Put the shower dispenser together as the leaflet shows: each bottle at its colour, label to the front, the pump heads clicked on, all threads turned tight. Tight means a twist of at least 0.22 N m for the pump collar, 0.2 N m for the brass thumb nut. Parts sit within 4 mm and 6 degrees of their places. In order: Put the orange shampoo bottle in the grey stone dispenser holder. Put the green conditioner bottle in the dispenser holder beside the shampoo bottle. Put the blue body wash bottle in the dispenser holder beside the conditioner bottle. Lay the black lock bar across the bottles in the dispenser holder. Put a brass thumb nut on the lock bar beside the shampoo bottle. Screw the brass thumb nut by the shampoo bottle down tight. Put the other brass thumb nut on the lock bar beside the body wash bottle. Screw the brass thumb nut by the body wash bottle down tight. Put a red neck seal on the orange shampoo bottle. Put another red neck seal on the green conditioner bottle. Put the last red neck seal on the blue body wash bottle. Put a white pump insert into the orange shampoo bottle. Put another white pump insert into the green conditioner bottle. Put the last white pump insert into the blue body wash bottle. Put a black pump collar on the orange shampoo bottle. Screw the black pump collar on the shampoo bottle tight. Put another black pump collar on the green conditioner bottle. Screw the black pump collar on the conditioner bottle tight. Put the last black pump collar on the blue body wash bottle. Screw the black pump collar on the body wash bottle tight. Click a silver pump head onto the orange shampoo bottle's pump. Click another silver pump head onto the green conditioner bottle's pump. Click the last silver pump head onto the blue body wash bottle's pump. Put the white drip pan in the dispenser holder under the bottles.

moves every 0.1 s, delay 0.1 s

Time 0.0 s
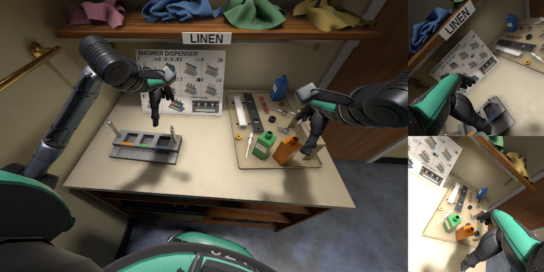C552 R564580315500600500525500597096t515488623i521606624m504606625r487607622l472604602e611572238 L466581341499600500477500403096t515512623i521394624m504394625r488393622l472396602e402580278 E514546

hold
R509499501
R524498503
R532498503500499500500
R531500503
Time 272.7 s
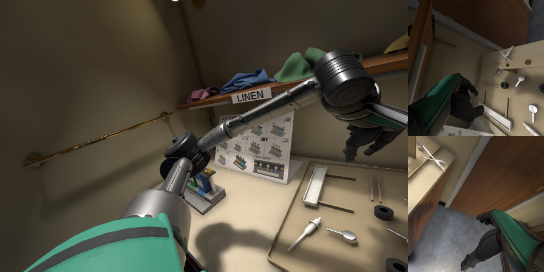C516 R592586208500600500592500540096t515488623i521606624m504606625r487607622l472604602e554583127 L581559324493590543401499485014t515474624i515432625m506457574r490460566l478461560e490536342 E567509

L553529465503487500500
L551535466503488500500
L548540468503488500500
L545545470503489501500
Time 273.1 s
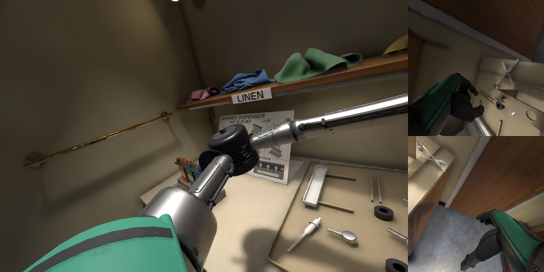C516 R592587208500600500592500540096t515488623i521606624m504606625r487607622l472604602e554583127 L598570312485588544405499470014t515474624i515432625m506457574r490460566l478461560e515538328 E567509

L543547472503491500500e544515454
L540547473502493500500e536516454
L536544475501495499500e530517455
L528536481
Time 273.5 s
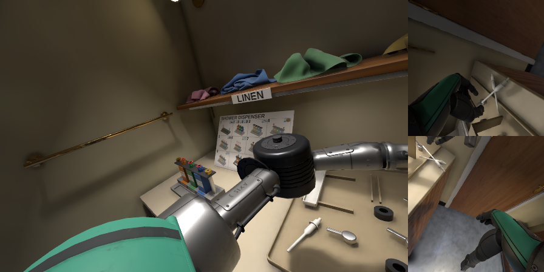C516 R592587208500600500592500540096t515488623i521606624m504606625r487607622l472604602e554583127 L615588301478587545409499458014t515474624i515432625m506457574r490460566l478461560e530545309 E567509

L519526488
L509514495
L503505498
hold
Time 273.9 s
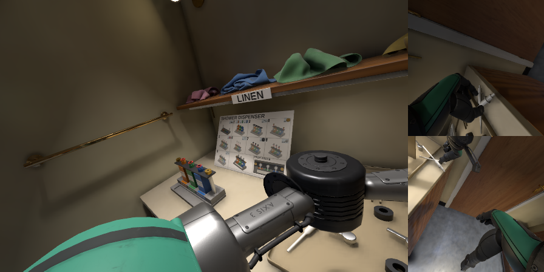C516 R592587208500600500592500540096t515488623i521606624m504606625r487607622l472604602e554583127 L622597296478587545410500457014t515474624i515432625m506457574r490460566l478461560e533548303 E567509

hold
hold
L502511501501499500500
L503521502501498501500
L503526502500498501500
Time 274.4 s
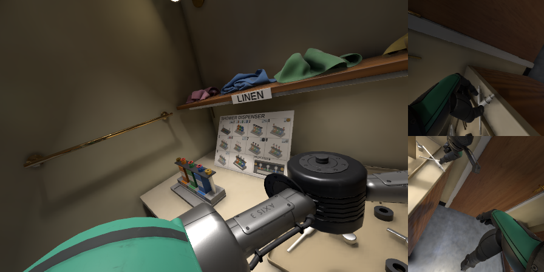C516 R592587208500600500592500540096t515488623i521606624m504606625r487607622l472604602e554583127 L622600296478587545410500457014t515474624i515432625m506457574r490460566l478461560e534550301 E567509

L502521502500499500500
L501513501
hold
hold
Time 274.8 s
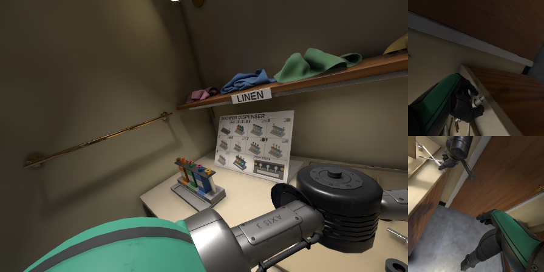C516 R592587208500600500592500540096t515488623i521606624m504606625r487607622l472604602e554583127 L623607297477586545410500455014t515474624i515432625m506457574r490460566l478461560e535553299 E567509

Lt500497500i500503500
Lt500495500i500505500
Lt500495500i501506500
Lt500496500i501506500
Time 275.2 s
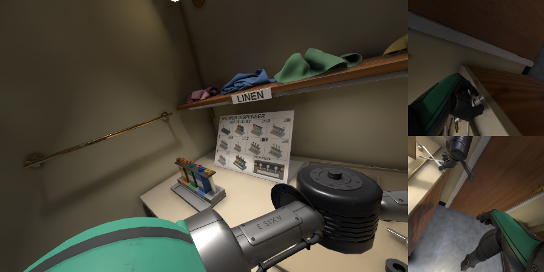C516 R592587208500600500592500540096t515488623i521606624m504606625r487607622l472604602e554583127 L623607297477586545410500455008t515470624i515436626m506457574r490460566l478461560e534553299 E567509

Lt500496500i501506500
Lt500496500i501506500
Lt500496500i501506500
L499501500t500499500i500504499
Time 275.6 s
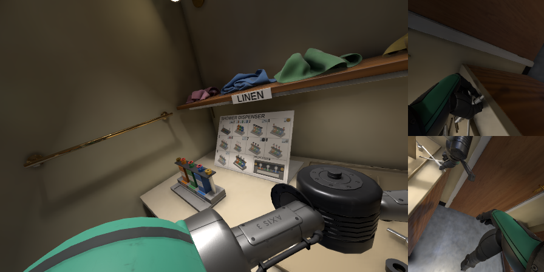C516 R592587208500600500592500540096t515488623i521606624m504606625r487607622l472604602e554583127 L623607297478586545410500455003t515466625i516440627m506457574r490460566l478461560e534553299 E567509

Lt500495498i501508497m500500499l500500499
Lt501491497i502511496m500500497r500500497l501500497
Lt501488496i502512496
Lt501488496m500500497r500500497
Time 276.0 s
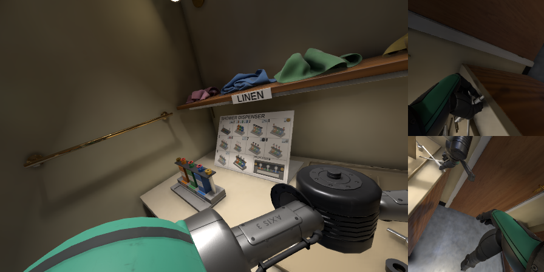C516 R592587208500600500592500540096t515488623i521606624m504606625r487607622l472604602e554583127 L623607297478586545410500455002t515466624i516442626m506457572r490460563l479461557e534553299 E567509

Lm500500497r500500497l500500498
Li502512496m500500497l500500498
Lm500500497r500500497l500499498
Lm500500497r500500497l501499498
L499493501
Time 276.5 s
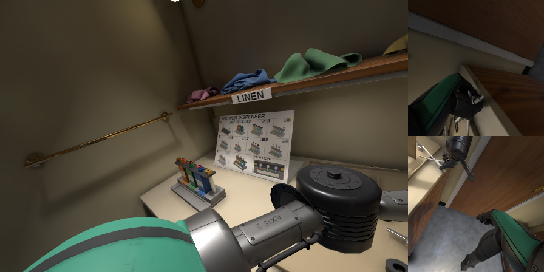C516 R592587208500600500592500540096t515488623i521606624m504606625r487607622l472604602e554583127 L623607297478586545410500455001t515465624i516442626m506456568r491460560l479460554e534553299 E567509

L497480502499499499500m500500497r499499498l500499498
L490463508496497498500t501491498i502510497m500500497r499499498l500500498e493482520
L479452516494496497500t501494499i501507498l500499498e484477535
L468447524492494496500t500495499i500506498m500499499r500498500l500499500e475477546
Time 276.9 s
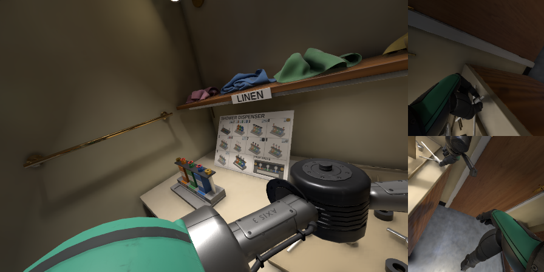C516 R592587208500600500592500540096t515488623i521606624m504606625r487607622l472604602e554583127 L619595300479589541412500453002t515466624i516442626m506456564r490459557l479459552e531547307 E567509

L462449528490493495500t501493498i501507498m500499500l500500501e468482548
L459451530489492494500t501491497i501508497e463486546
L457452531488491493500t501490497i501509497r500500499l500500499e459487543
L455454532488491492500t501489497i501511497m500500499r500500499
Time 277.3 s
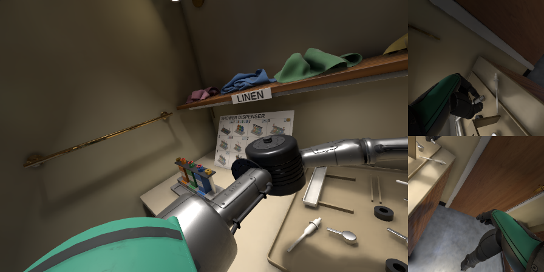C516 R592587208500600500592500540096t515488623i521606624m504606625r487607622l472604602e554583127 L606578309483595527416501445002t515466624i516442626m507455564r490457558l478459552e517541326 E567509

L454455533487490492500t501488496i502512496
L453457534487490491500r500499499
L451461535487489490500
L449465536487489489500t501489497e442497524
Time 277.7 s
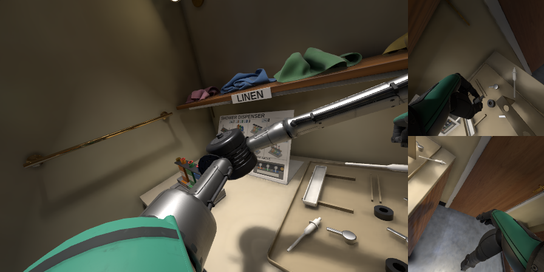C516 R592586208500600500592500540096t515488623i521606624m504606625r487607622l472604602e554583127 L588561322494599508425501434002t515466624i516442626m507455563r490457556l478458551e497539340 E567509

L448469537487489488500e436498520
L446472538487489487500
L445476539487488486500
L444479540487488485500
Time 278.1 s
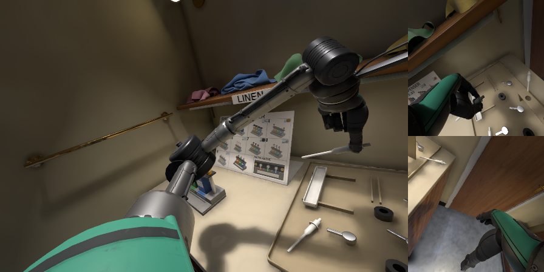C516 R592587208500600500592500540096t515488623i521606624m504606625r487607622l472604602e554583127 L565548338515598489438501422002t515466624i516442626m507455563r490457556l478458551e470540346 E567509

L444483540488488485500t502488496i502511496
L443485540489488485500
L443488539490488484500e423501475
L443490539491488483500e427502466
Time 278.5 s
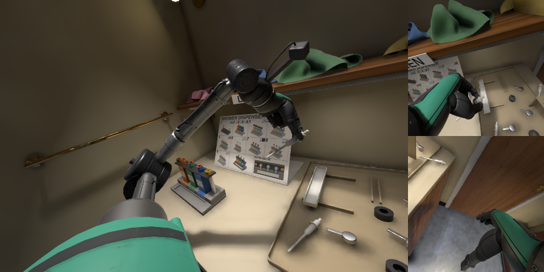C516 R592587208500600500592500540096t515488623i521606624m504606625r487607622l472604602e554583127 L546542352536591480450500413002t515466624i516442626m507455563r490457556l478458551e438540340 E567509

L443492540491488482500e435506461
L443494540492489483500e444509459
L443496540493489483500e456513461
L443497540494489483500t501490497i501510497
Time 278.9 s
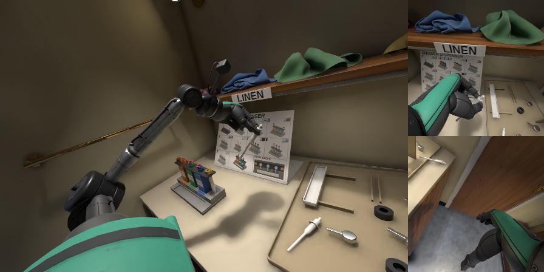C516 R592586208500600500592500540096t515488623i521606624m504606625r487607622l472604602e554583127 L523538368560577478465500406002t515466624i516442626m507455563r490457556l478458551e414544325 E567509

L443500540494488483500t501491497i501509497
L444500540495489483500t501494498i501506498
L444501539497490483500t501495499i501505499m500500501r500501501l501500501e487523478
L444501539498490484500m500500502r500501502l501501502e492524483
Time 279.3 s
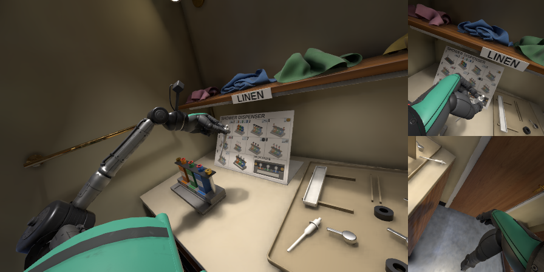C516 R592587208500600500592500540096t515488623i521606624m504606625r487607622l472604602e554583127 L501537384580558483480500402003t515466624i516442626m507455563r490457556l478458551e405551313 E567509

L444502540498490485500m500500503r500501502e496521488
L445502540498491486500e500518494
L446501540499492487500e504517500
L446502540500492488500t501494498i501507497r500500501l500500501
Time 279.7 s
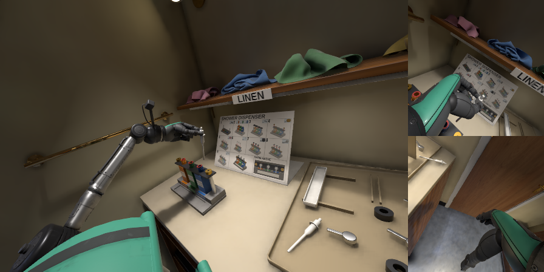C516 R592587208500600500592500540096t515488623i521606624m504606625r487607622l472604602e554583127 L479538401592540493493500400003t516466624i516441626m507455566r490458558l479459553e405560310 E567509

L446502541500493489500i501506498
L448501541500494491500t501493498i501507498
L453501540500496494500t501492498i501508498m500500499r499500499l500500499
L463501535500497497500t501491497i501509497m500500498r499500498l500499498
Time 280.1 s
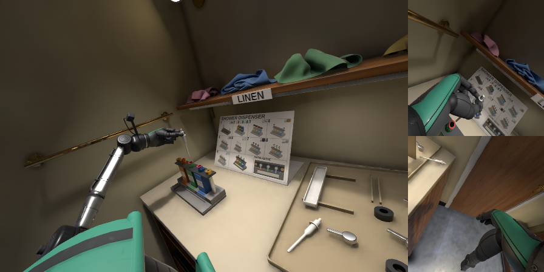C516 R592587208500600500592500540096t515488623i521606624m504606625r487607622l472604602e554583127 L458538417597526501501500400003t516466624i516441626m507455566r490458559l478459554e410561317 E567509

L477501528t501490497i501510496m500500497r500499498
L489500518t501489497i502511496r500499498
Lt501488496i502511496l500500499
Lt501490497i502509497
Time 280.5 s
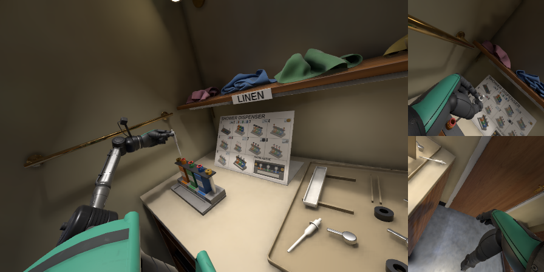C516 R592587208500600500592500540096t515488623i521606624m504606625r487607622l472604602e554583127 L449539427597524503503500400002t516466624i516442625m507455564r490457557l478458552e414557323 E567509

Lt501493498i501506498
Lt500495499i500505499m500500501r500500501l501500501
L500502500m500500502r500501502
L501510500500500501500l501501502
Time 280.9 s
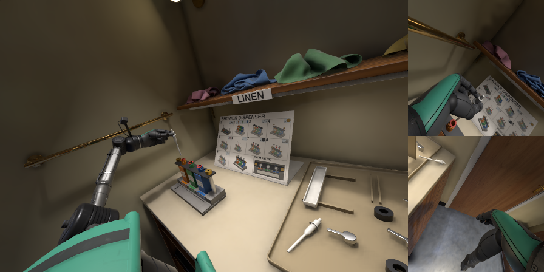C516 R592587208500600500592500540096t515488623i521606624m504606625r487607622l472604602e554583127 L449539427597525503503500400003t515466624i516441626m507455564r490458557l478459552e414557323 E567509

L503520500i501506498m500500502r500501502
L503526501500500501500
L501529501
L499530500
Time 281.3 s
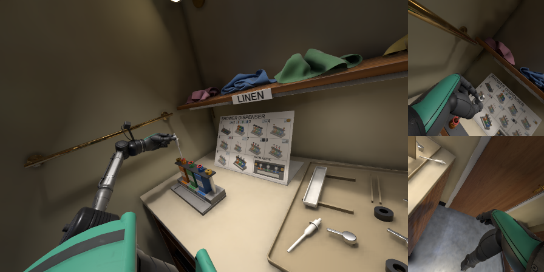C516 R592587208500600500592500540096t515488623i521606624m504606625r487607622l472604602e554583127 L450547428597526503503500400003t515466624i516441626m507455566r490459559l479460553e414561322 E567509

L500529500
L500526500
L500522500
L500513500
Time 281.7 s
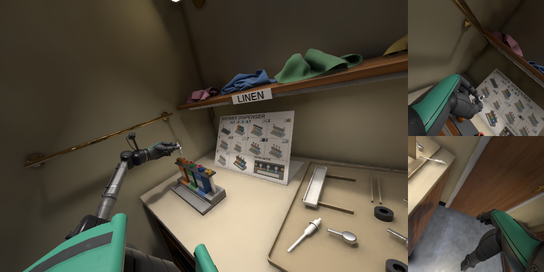C516 R592587208500600500592500540096t515488623i521606624m504606625r487607622l472604602e554583127 L450559428597526503503500400003t515466624i516441626m507455566r490459559l479460553e414566320 E567509

hold
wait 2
L499500500
L499501500500500501500
L500502500
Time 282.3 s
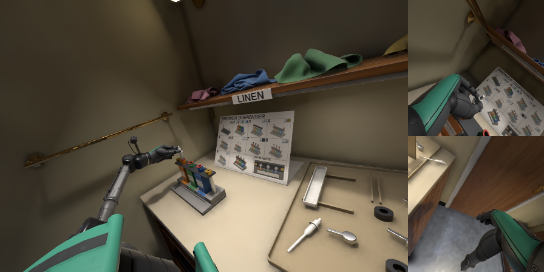C516 R592587208500600500592500540096t515488623i521606624m504606625r487607622l472604602e554583127 L450561428596526503503500400003t515466624i516441626m507455566r490459559l479460553e414566320 E567509

L500504500
L500505500
L499506500
L500506500
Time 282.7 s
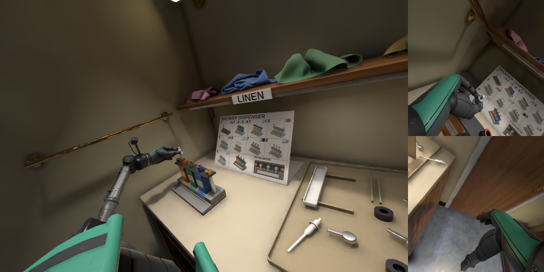C516 R592587208500600500592500540096t515488623i521606624m504606625r487607622l472604602e554583127 L450563428596527503503500400003t515466624i516441626m507455566r490459559l479460553e414567320 E567509

L500506499
L500506500
L500506500
L500505500
